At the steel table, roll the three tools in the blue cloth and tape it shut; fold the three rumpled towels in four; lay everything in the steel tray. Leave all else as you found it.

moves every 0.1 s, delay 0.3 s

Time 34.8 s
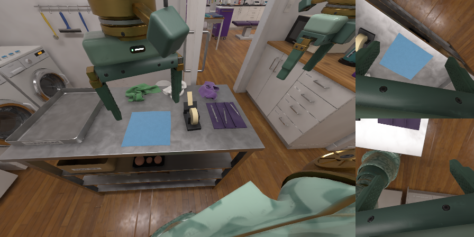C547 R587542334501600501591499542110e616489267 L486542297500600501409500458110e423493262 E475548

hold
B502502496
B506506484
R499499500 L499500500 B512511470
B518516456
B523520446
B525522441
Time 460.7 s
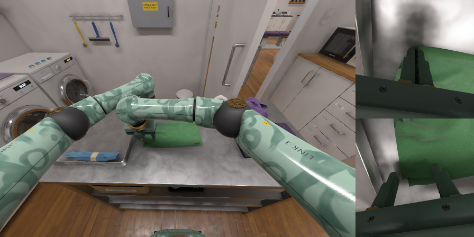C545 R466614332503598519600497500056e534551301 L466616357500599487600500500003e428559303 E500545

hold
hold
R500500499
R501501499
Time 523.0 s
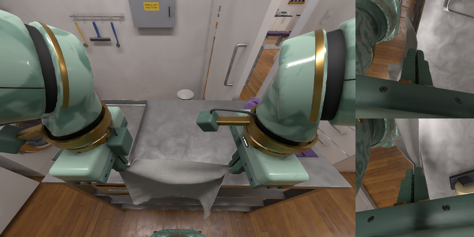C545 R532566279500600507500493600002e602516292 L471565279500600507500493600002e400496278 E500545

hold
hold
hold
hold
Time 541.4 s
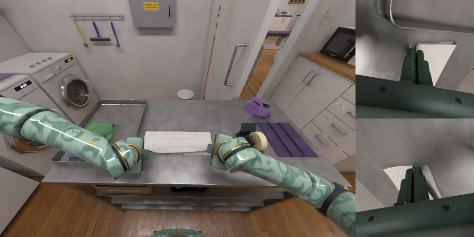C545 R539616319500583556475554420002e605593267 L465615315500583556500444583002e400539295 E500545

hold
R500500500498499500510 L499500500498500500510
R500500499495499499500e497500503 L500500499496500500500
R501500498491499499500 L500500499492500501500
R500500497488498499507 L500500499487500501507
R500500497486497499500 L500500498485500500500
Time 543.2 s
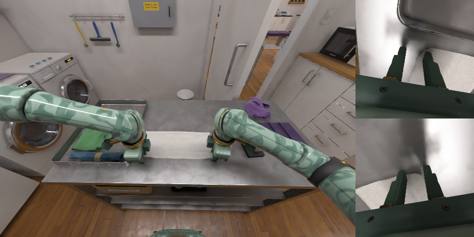C545 R539617311500600504483504402029e603582281 L465616309500600504500496600029e400533295 E500545

R498487498501507500504 L501487498499504500500
R498486498501507500500 L501487499500504500500
R498487498501507500500 L501488500500503500500
R498490499501505500500 L500490500500502500500
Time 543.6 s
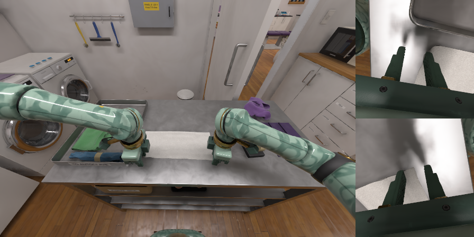C545 R539614308500600502477502403032e604578283 L465613306500600500503500600032e400531294 E500545

R499494500501503500500 L500493500500502500500
R499497500
hold
hold
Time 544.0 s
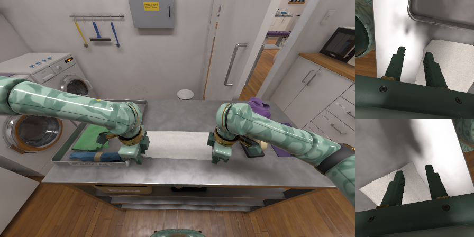C545 R538609307501600504467504406036e605573286 L466608306500600500508500600032e399528293 E500545

hold
R498499500500505501500 L500499502500502500500
R496498500500512501503 L500498505500505500503
R493497501500521502500e496496505 L500498510500510500500
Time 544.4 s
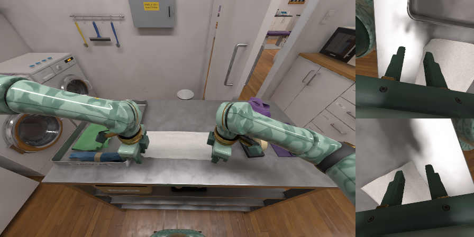C545 R538608307501600504466504406036e604573286 L466607306500600500509500600032e399527293 E500545

R489495501501530502500e494494508 L501497514501516500500
R487494502502538503500 L501496518501520500500
R485494502502544503503 L501496520501522500500
R484494502501546503500 L501496521501522500500
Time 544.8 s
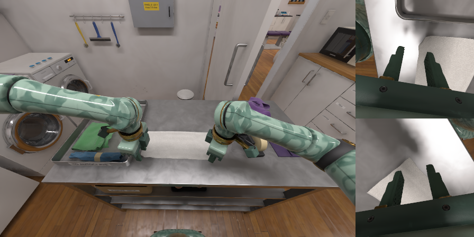C545 R535607308499600504444503417039e604571287 L466606309500600500520500598035e399528293 E500545

R484494502501546503500 L500496521501522500503
R484494502502545504500e488486511 L500496520501522501500
R484495502502546504504e487488510 L501496520501522501500
R483496502501545505500e487487510 L501498520501522500500
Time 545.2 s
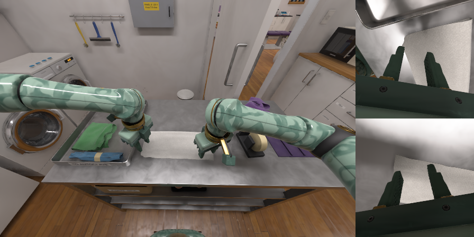C545 R528605309499600508405501470042e600565293 L466605318500600501551499586035e401530294 E500545

R482497502502546506500e486487510 L500500519501522500500
R481498501502546506500e485488510 L500500518501521500500
R480498500502545506503e483488510 L501500518501521500503
R480498501502545507500 L500501518501521500500
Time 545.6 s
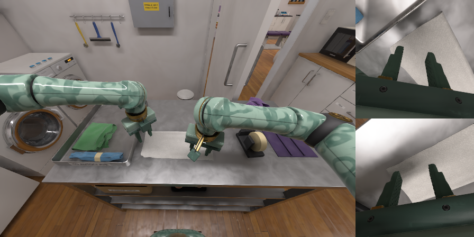C545 R521603310499599511408494539046e594559298 L466604327500600502577499563038e403533296 E500545

R481499501502545507500 L500501518501521500500
R481499501502545507500 L500501516501519501500
R480499502502545507500e478488507 L500501513501516501500
R479500502503545508500e477491506 L500502509501512500500
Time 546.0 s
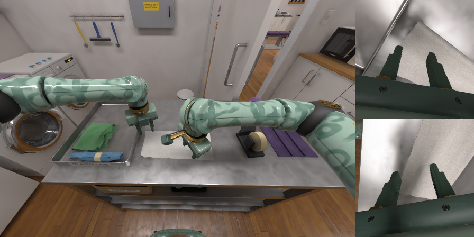C545 R512602311498599516455485588049e586553302 L466604336500600503594499535041e405536298 E500545

R478502502503545509503e477491505 L500503506501509500503
R477502502504545510500e476490505 L500503504501507500500
R477502502504545510500e474490504 L500503503501506500500
R477502503504544510500e473491502 L500503502501505500500
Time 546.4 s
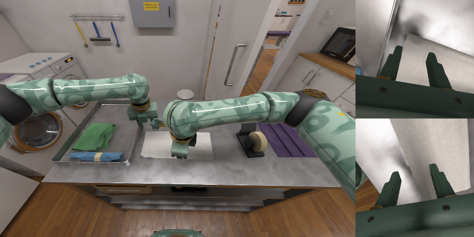C545 R503603312499598521523480595050e577547305 L466605341500600503599500513041e407540299 E500545

R477502503504543510500 L501502502501504500500
R475504502503538509500 L501502501501503500500
R473505503503532508503 L500502501501503500500
R469505504503524506500
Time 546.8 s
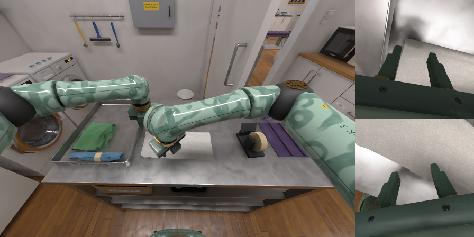C545 R492604313501596527580483557052e565543307 L466607342500600505600500504044e408541299 E500545

R468506504503518504500 L500501500
R470506503503513504500 L500501499500500500500
R473505502502510504500
R481504501502507503500e482508495
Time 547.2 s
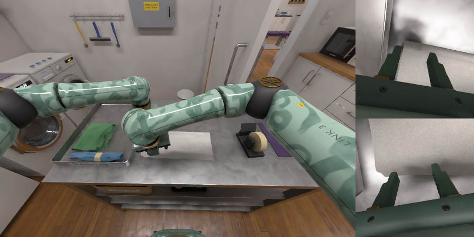C545 R479607315504595530598491516055e550540306 L466608343500600506600500501044e408542299 E500545

R488502501501504501500
hold
R499500499
hold
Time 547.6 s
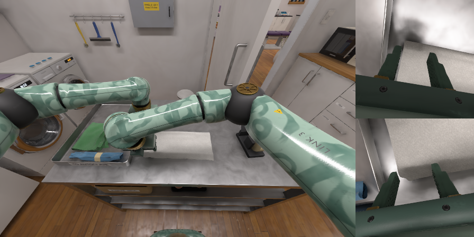C545 R469609315505595532600495501055e538542303 L466608343500600505600500500044e408543299 E500545

hold
R499502501 L500502500499500500500
R498504502499500500497 L500505499498500499504
R497508503498500500497 L499509499498500498500
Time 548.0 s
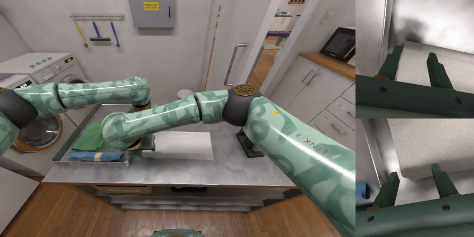C545 R468609316505595532600495500055e537543303 L466608343500600505600500500044e408543299 E500545

R495510504497500500500 L498511499497500498503
R495511504497500500500 L499512498496500498500
R496511503497500501500 L500512498497501498500
R497509502 L500510499
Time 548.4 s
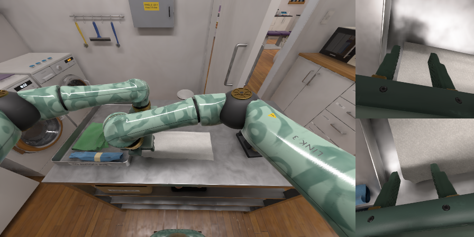C545 R467612317505595530600495500052e536545303 L466611343502600503600498501051e408544299 E500545

R498507500 L499508500499500499500
R500504500 L500505500
R500502500 L500503499
hold
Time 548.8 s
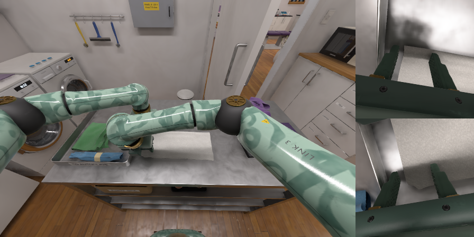C545 R466616318504596526600495500052e535549302 L465616342504600499600496500051e408548299 E500545

R500500499
hold
hold
hold
R500501500 L500501500
